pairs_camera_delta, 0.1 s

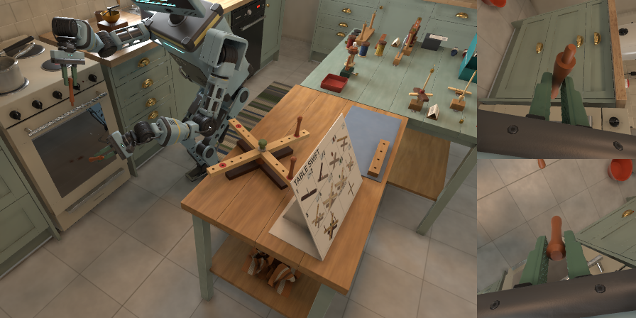R -679 -309 1270, -7 95 31, -68 18 -71, 20. L -574 -8 1293, -85 50 -14, -42 -82 -37, 13. Base. Camera 1661, 3 -75 -67

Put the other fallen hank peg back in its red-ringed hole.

R: position x=+1 y=+0 z=-1 rotation rx=-0.1 ry=-0.1 rz=+0.0 grip=-2 | L: position x=-15 y=-36 z=-38 rotation rx=+0.1 ry=-3.5 rz=+7.6 grip=-3 | base forward=+0 left=+0 turn_left=+0.0
